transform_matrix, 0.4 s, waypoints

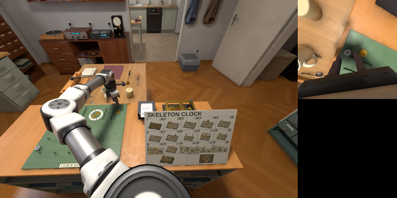R 826 224 60, -1 -1 -100, -80 -60 2, 37. Base. Camera 251 -2 662, 70 -2 -71, -3 -100 0
matrix: 0.604 -0.797 -0.010 0.826 -0.797 -0.603 -0.015 0.224 0.006 0.017 -1.000 0.060; gripper: 0.037
base: 0.000 0.000 0.000

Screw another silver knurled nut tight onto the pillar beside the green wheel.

matrix: 0.603 -0.798 -0.010 0.826 -0.798 -0.602 -0.014 0.225 0.006 0.016 -1.000 0.023
